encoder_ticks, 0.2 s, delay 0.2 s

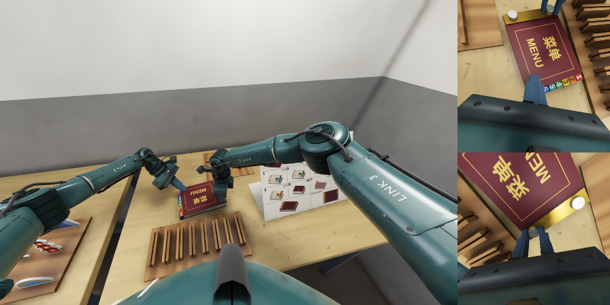R joints 87 -5 -125 63 -75 58 159, 486 34 47, 0 0 -100, 100 -9 0, 20. L joints 57 38 -72 57 -71 72 -95, 524 210 45, -10 -60 -80, -98 17 -1, 0. Torso joints 485. Base. Head 1 40. Camera 114 1 602, 76 1 -64, 2 -100 0
3036,1996,621,2760,1197,2703,3852,20,2696,2478,1224,2694,1244,2862,972,0,485,0,0,2048,2058,2505

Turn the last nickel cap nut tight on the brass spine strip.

3038,1992,618,2758,1198,2706,3871,30,2702,2488,1224,2713,1244,2867,986,0,485,0,0,2048,2058,2505
